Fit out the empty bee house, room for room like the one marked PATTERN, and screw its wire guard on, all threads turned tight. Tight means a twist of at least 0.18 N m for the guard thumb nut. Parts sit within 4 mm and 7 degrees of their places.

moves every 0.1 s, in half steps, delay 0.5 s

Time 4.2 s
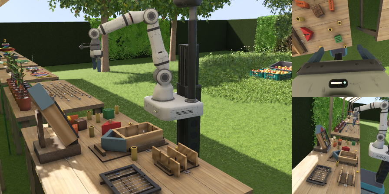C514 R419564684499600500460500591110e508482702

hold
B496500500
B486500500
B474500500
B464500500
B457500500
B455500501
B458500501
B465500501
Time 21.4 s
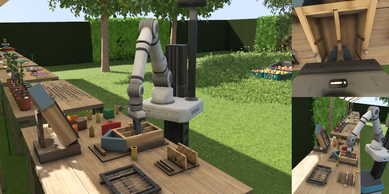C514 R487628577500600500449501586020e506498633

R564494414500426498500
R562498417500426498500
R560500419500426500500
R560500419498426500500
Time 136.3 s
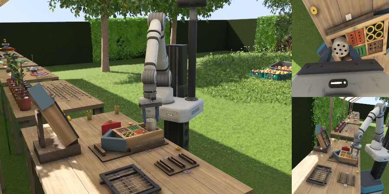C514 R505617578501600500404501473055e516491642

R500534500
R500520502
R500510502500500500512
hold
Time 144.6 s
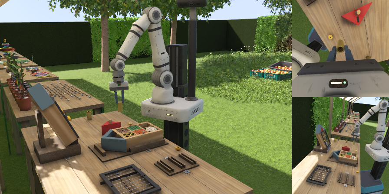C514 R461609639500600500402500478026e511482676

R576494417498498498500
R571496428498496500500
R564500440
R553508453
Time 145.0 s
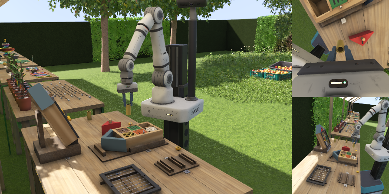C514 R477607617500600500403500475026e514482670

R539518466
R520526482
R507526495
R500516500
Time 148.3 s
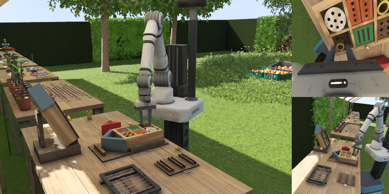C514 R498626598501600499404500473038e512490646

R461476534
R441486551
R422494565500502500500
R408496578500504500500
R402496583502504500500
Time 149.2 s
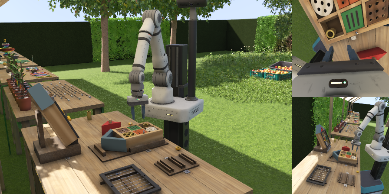C514 R480622612501600499403501474045e507486658

R398498583500504502500
R400498585502504502500
R398498585502506502500
R398498583
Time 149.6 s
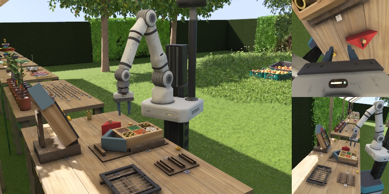C514 R458621630501600499403501478045e499486665

R398498583502504500500
R402496581502504500500
R408498576502504502500
R419498567
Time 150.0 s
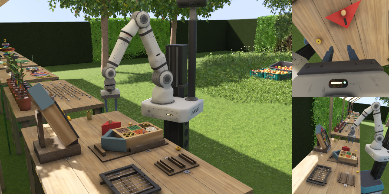C514 R437620648501600499402500481045e488488672

R428500557502502502500
R441508549
R454514538500502500500
R474520522
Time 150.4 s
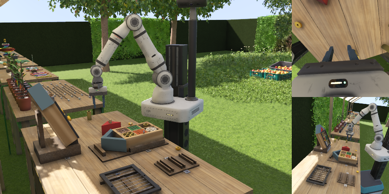C514 R419620663501600499401501483045e477493678

R489522507
R498516500
hold
hold
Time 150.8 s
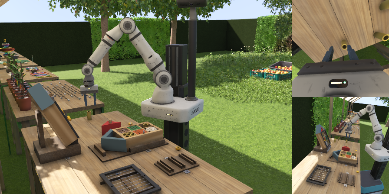C514 R405621675500600500401500485045e469498682

hold
hold
hold
hold
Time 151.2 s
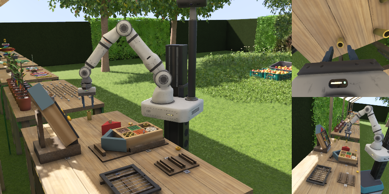C514 R402624677500600500401500485045e466499683

R500518500
R500534500
R500538500
R502530500
R502520500
R500510500
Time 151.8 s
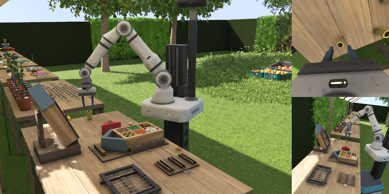C514 R402625677500600500401500485045e466500683

hold
hold
R500500500500500500460
R500500500500500500460
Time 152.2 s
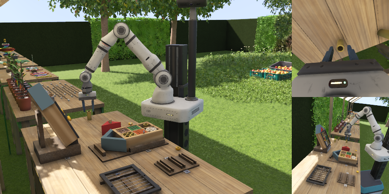C514 R402632677500600500401500485045e462503682

R500500500500500500460
R500500500500500500460
hold
hold
hold
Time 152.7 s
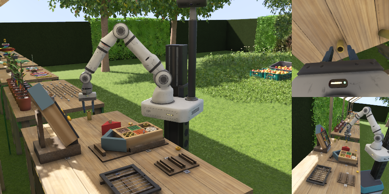C514 R402633677500600500401500485041e462503682

hold
hold
hold
R502480498
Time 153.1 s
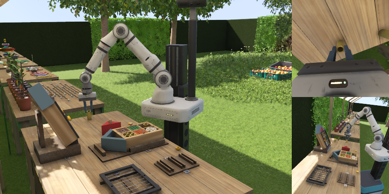C514 R402633677500600500401500485026e462503682

R507460495
R522444482
R537440467500498500500
R559440445
R579448429500498500500
R590458418500496500500
R594468417500496498500
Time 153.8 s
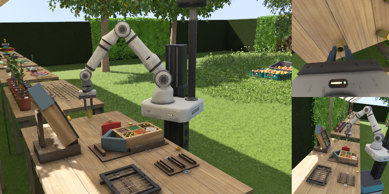C514 R405624674500600500401500485026e467499682

R594478415498496498500
R597484413498496498500
R597486413498496498500
R597490413498496498500
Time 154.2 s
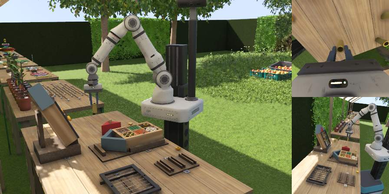C514 R420614661499600500401499483026e483490677

R597492413498496498500
R597492411500496500500
R597490411500496500500
R597490411498496498500
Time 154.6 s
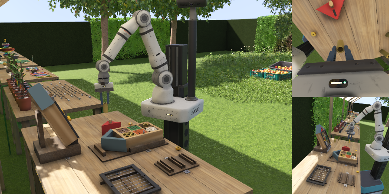C514 R440610643500600500402500480026e497485673

R597492411498496498500
R595492411498496498500
R593492414498496498500
R586492420498496498500
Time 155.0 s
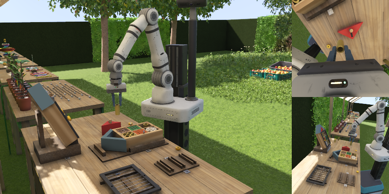C514 R461608624500600500403500477026e507483669

R577494429
R568500438
R553508449500498500500
R540518462
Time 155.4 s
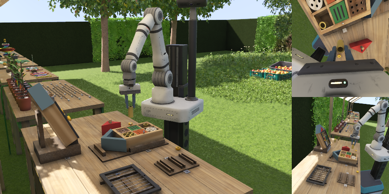C514 R484606604500600500403500474026e513483665

R522524478
R507526493498500498500
R500516500
hold
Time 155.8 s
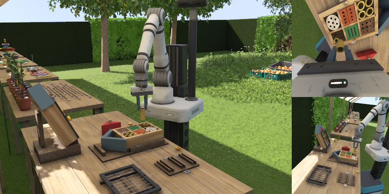C514 R496606593500600500404500473026e516485658

hold
hold
R498500500
hold
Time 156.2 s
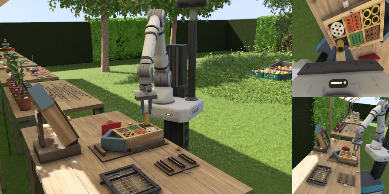C514 R499611590501600499404501472026e516486653

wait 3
R500506500
R500512500
R500520500
R500524500
R500516500
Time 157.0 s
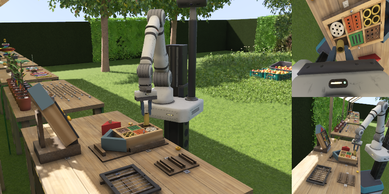C514 R499611590501600499404501472026e516486653

hold
hold
hold
R500500500
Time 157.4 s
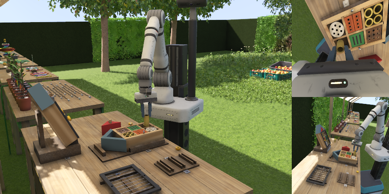C514 R499615590501600499404501472026e515488651

R506512503
R514532505
R516546505
R510546505
R502532502
R500516500
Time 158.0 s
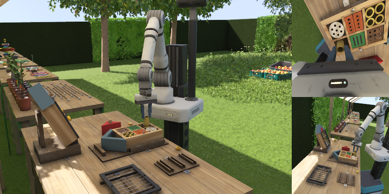C514 R499616590501600499404501472026e515488649

R502504500500500500512
R502500500
hold
hold
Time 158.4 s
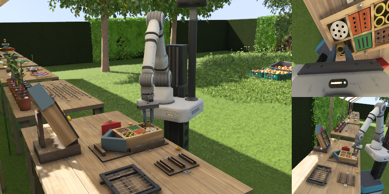C514 R501625591501600499404501473026e514491643

hold
hold
R492482503500500500507
R479466506
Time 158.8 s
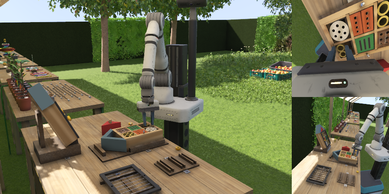C514 R502626591501600499404501472038e514491643

R454462516500502500500
R429472525
R402482533
R384490539500502502500
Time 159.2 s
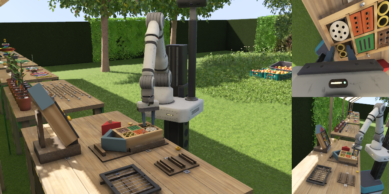C514 R501625591501600499404501473045e514491644

R373496542500504502500
R373500544502504500500
R373502544502504500500
R373502544502504502500
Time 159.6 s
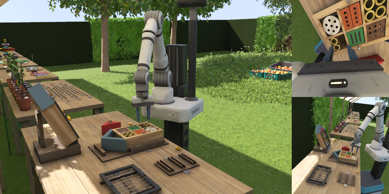C514 R490619595501600499404501473045e509488651

R373500544500504502500
R373500544500504502500
R373502544502504502500
R371502542502504502500
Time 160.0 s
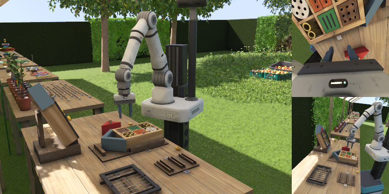C514 R463618604501600499403501476045e498490653

R371500542500504500500
R371500544500504500500
R371502544502504502500
R373502542502504502500
